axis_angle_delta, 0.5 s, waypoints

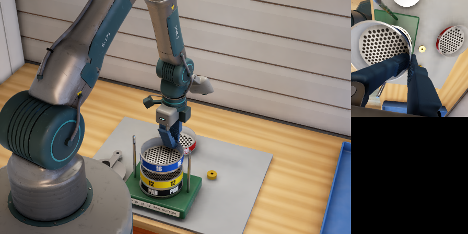R 443 -244 160, 0 1 -100, 88 -47 -1, 2. Base. Camera -833 -267 1203, 80 1 -60, 3 -100 2

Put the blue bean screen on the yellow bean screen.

position: 0.0 0.0 -0.4; rotation: 0.28 0.36 0.89 0.4; gripper: 0.0
base: 0.0 0.0 0.0
